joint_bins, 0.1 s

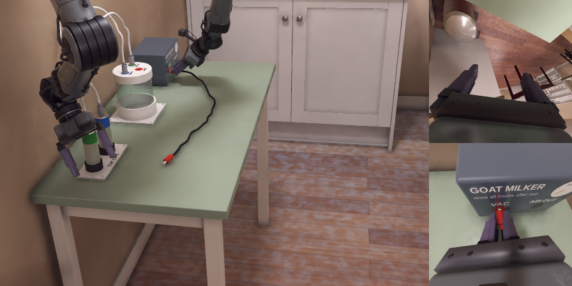R joints 7 43 -43 39 -5 28 -154, 418 -507 834, 70 24 -67, 49 -85 21, 16. L joints -50 10 -14 112 15 -100 136, -40 232 929, -62 7 -78, -58 -72 39, 94. Torso joints 689. Base. Camera -1162 961 1678, 61 -63 -48, -74 -67 -5

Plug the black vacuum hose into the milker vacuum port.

132 126 127 126 127 128 128 1 127 128 127 128 128 129 129 255 128 128 128 128
